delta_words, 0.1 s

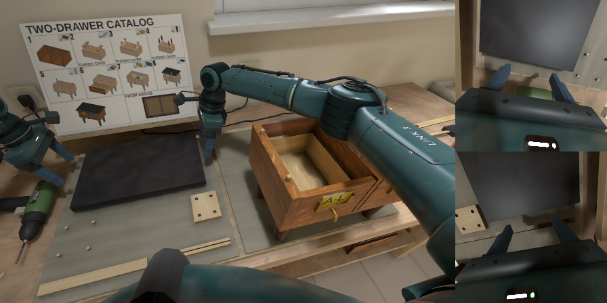R -69 438 475, -20 98 -6, -25 1 97, 80. L -444 440 372, 25 97 6, 25 -1 -97, 80. Base. Head -14 45. Camera 541, 0 71 71, 100 0 0

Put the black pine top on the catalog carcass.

R down 5 tipaway 1 L left 6 down 3 away 3 tipaway 0 B500500500 E500500
